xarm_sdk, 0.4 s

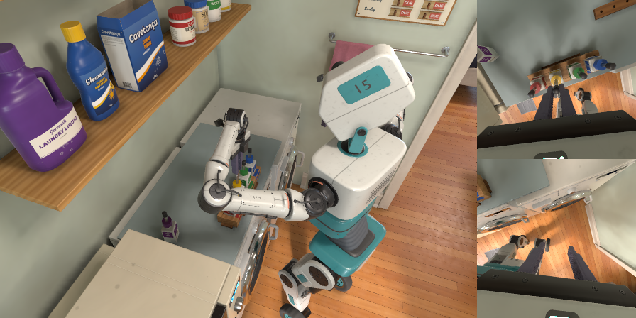R 329 -281 239, 0 0 -100, 0 -100 0, 60. L 392 246 238, 0 0 -100, 28 -96 0, 17. Base. Camera -233 782 1121, 53 -46 -71, -67 -74 -1
right.set_servo_cartesian([329.3, -280.5, 239.3, -180.0, 0.1, 0.2])
right.set_gripper_position(397)
left.set_servo_cartesian([391.8, 246.0, 237.7, 179.8, 0.0, 16.1])
left.set_gripper_position(112)
base.move(0.0, 0.0, 0.0)

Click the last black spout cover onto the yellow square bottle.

right.set_servo_cartesian([329.3, -280.9, 239.2, -180.0, 0.1, 0.2])
left.set_servo_cartesian([392.4, 247.2, 211.9, 179.9, 0.0, 16.1])
left.set_gripper_position(0)
